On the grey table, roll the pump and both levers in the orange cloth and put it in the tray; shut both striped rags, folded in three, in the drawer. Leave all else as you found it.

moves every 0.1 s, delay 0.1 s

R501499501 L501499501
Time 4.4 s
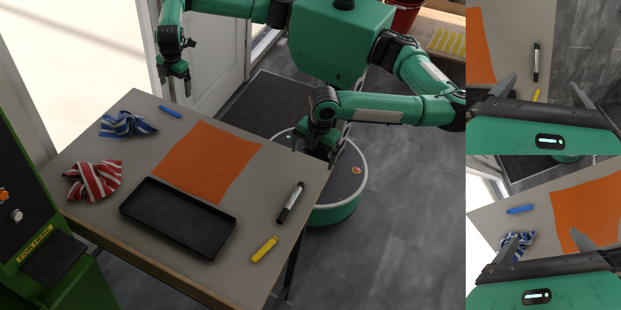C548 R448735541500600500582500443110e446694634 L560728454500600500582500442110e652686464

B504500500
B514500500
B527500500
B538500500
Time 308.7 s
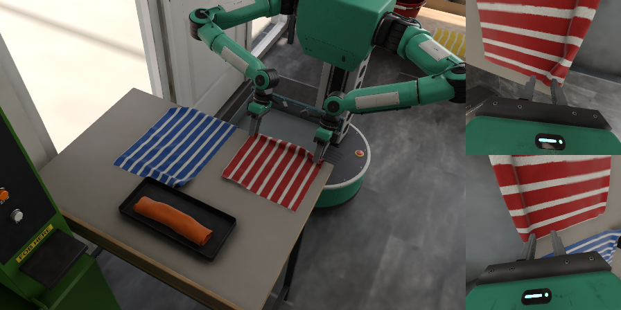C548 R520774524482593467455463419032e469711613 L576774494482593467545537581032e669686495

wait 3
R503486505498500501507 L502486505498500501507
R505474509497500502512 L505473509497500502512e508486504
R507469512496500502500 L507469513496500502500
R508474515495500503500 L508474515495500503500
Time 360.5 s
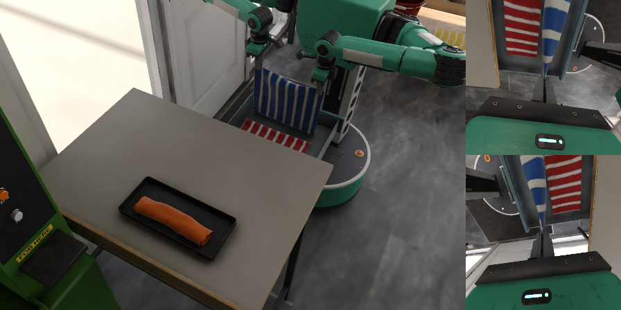C548 R524741582503600506452507413002e459684647 L581745551503600506548493587002e655675497

hold
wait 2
R500501498 L499501499499500501500
R498503496499500500500 L498503497
R497505495498500501500 L497505495499500501500
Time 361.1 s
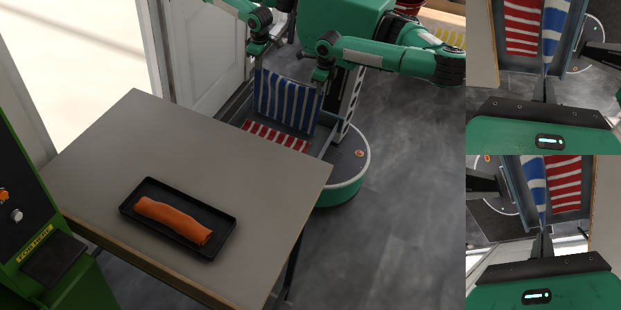C548 R524741581503600506452507413002e459684647 L580745550503600505548494587002e655675497

R496506494498500501500 L496505493498500501500
R496507494498500501500 L496505493498500501500
R496507494498500501500 L496506493498500501500
R496506494497500502500 L496507494497500502500
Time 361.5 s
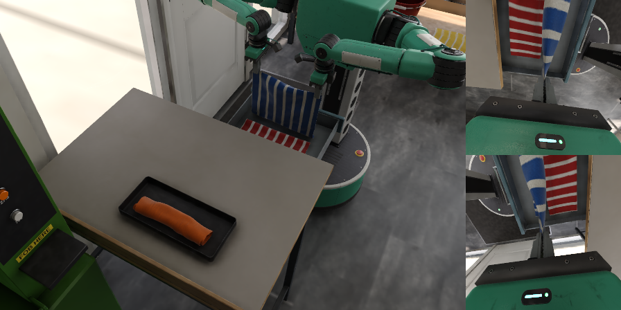C548 R522744578502600503452504413002e459686646 L578748547502600503548496587002e654677496

R496506493 L496507494
R497507494498500501500 L496506494498500501500
R496508494497500501500 L496506494497500501500
R496507494497500502500 L496507494497500502500
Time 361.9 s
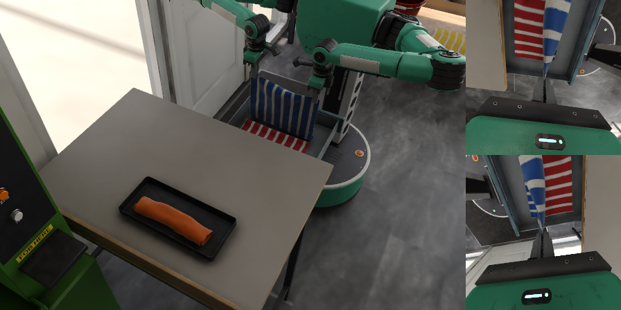C548 R520747575500600500452500412002e458688646 L576751544500600500548500588002e653678496

R496507494497500502500 L496507494497500502500
R496507493 L497507494498500502500e498501500
R496507493498500501500 L496507494498500501500
R496508493497500502500 L496507494497500501500
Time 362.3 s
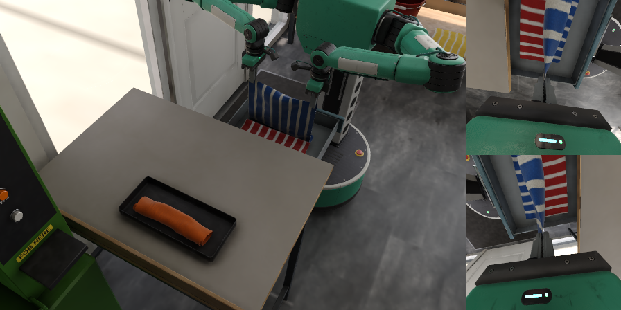C548 R518751572498600497452496413002e458690645 L574754541498600496548504587002e652678496

R496508494497500502500 L496507494497500502500
R496508494497500501500 L497507494497500502500
R496507494497500501500 L497507493
R496507494497500502500 L496507494498500501500
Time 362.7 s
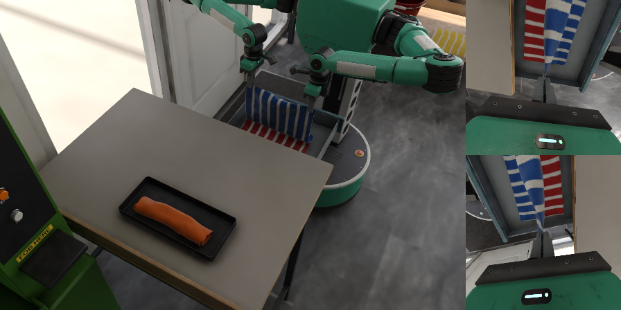C548 R516754569496600493452492413002e458691644 L573757539496600493548508587002e651679496

R497507494e501500496 L496506494497500502500
R497508494498500501500 L497506494497500502500
R497507494497500501500 L497506495498500501500
R497507495497500502500 L497507495498500501500
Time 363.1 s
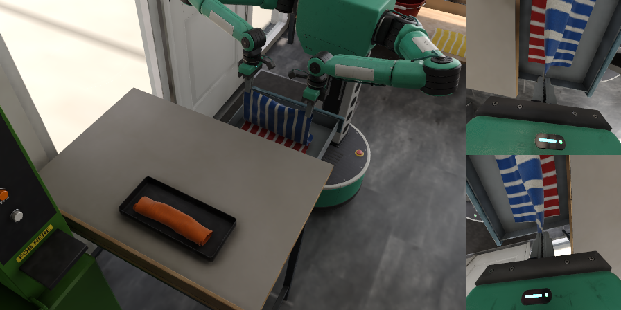C548 R514758566494599489452488413002e458693644 L571761536494599489548512587002e650682495

R497507495498500502500 L497507495497500502500
R497508494498500501500 L497506495
R498508495497500501500 L497506495498500501500
R498507496 L497506495498500501500
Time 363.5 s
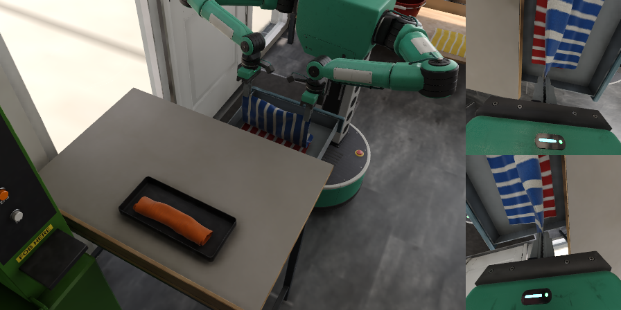C548 R512762563492599486452484414002e458695643 L569764533492599486548516586002e649683495

R498506497498500501500 L498505496498500501500
R498505496498500501500 L499504497498500501500
R499504497 L499503498
R500501499499500501500 L500501499499500501500
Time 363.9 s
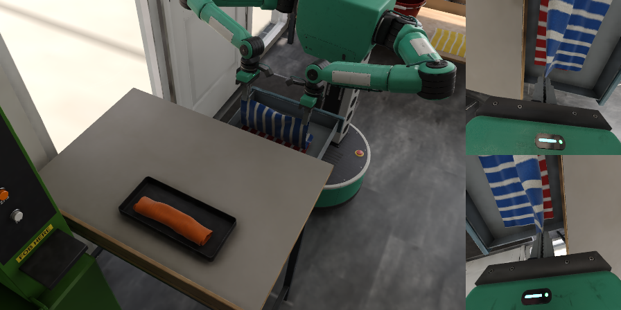C548 R511765562491598484452481414002e458696643 L568766531491598484548518586002e649684495

L501500500
hold
hold
hold
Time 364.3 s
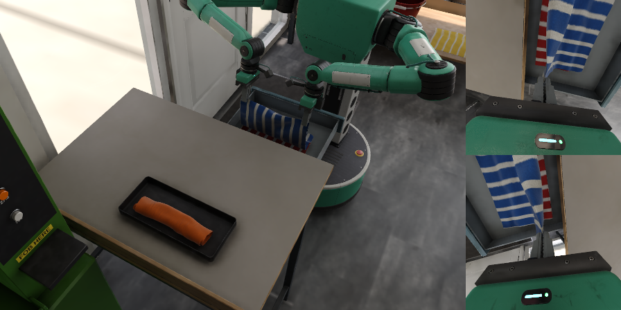C548 R511765562491598483453480414002e458696642 L568767531490598483548519586002e649685495

hold
hold
hold
hold
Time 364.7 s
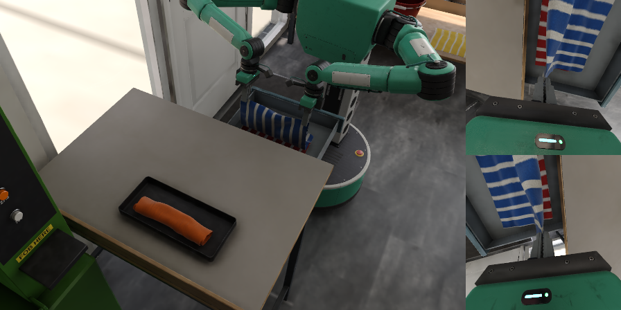C548 R511765562491598483453480414002e458696642 L568767531490598483548519586002e649685495

hold
hold
R500501500499500501500 L500501500499500501500
R500502499497500502500 L499502499497500502500
R500503499496500502500 L499503498496500502500
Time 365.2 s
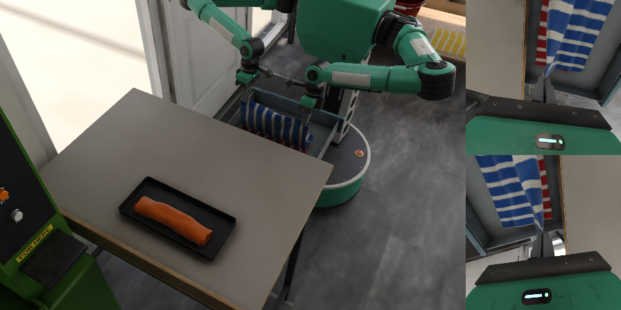C548 R511766561490598482453479414002e458696642 L568767531490598482547521586002e648685495

R500504499496500502500 L499504498496500502500e495498501
R500505499495500502500 L499505498495500503500
R500505499495500503500 L499504499495500503500
R500504500495500503500 L500504499495500502500
